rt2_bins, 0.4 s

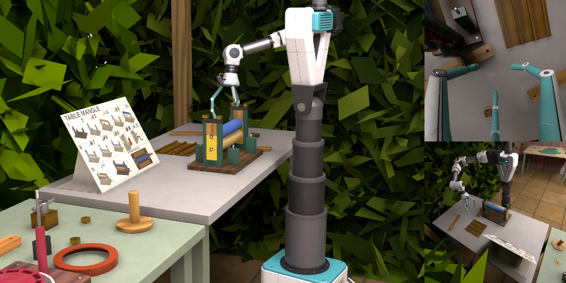R 476 -175 116, -1 21 -98, 81 -57 -13, 84, tips 0 -49 199, 42 24 199, -42 24 199. Base. Camera -894 2007 634, 54 -81 -24, -83 -55 -1

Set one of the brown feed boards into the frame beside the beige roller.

0 179 108 132 115 131 103 131 128 128 128 128 128 128 128 128 128 128 128 128
